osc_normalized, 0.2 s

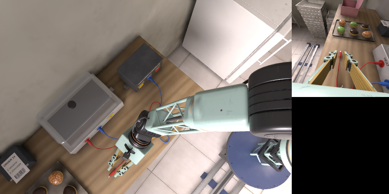R 674 727 65, -1 69 -73, 100 1 0, 28. Camera 613 584 1085, 18 -19 -97, -73 -68 0

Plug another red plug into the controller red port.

[0.002, 0.051, -0.124, 0.000, 0.000, 0.000, 0.68]
